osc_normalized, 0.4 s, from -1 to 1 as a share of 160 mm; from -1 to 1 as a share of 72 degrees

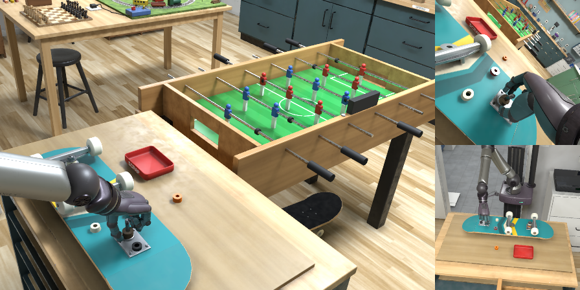R 500 -137 76, 4 1 -100, 95 30 4, 34, tips 15 22 124, 24 71 126, 6 71 125, -10 40 66, -22 39 60. Camera 196 -854 774, 51 69 -52, 82 -57 6

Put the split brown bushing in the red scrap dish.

[-0.001, 0.001, -0.002, 0.000, 0.000, 0.000, 0.52, -0.001, 0.034, 0.000, 0.000, -0.038, 0.000, 0.000, -0.032, 0.000, 0.000, 0.000, 0.000, 0.000, 0.000, 0.000]
